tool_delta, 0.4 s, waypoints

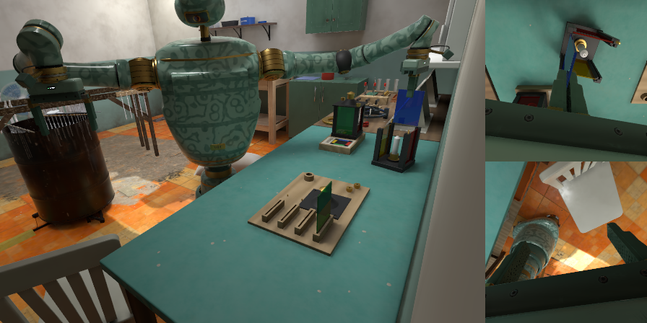R -465 184 687, 0 100 0, -98 0 -17, 110. L 597 213 999, 0 100 0, -76 0 -65, 2. Base. Camera 477, -2 41 91, 100 6 0

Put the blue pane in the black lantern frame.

R500500500 L500501509500500500498 B500500500
